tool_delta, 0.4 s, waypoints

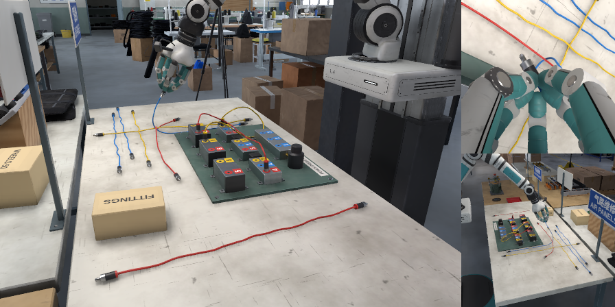R -206 250 1155, -43 90 1, 4 0 100, 7, tips 0 -12 147, 11 -4 147, 7 9 147, -7 9 147, -12 -4 148. Base. Camera 437, 0 39 92, 100 0 0

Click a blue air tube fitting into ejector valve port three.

R401508453493486440493t500501500i499501499m496496497r505498498l502501499 B500500500
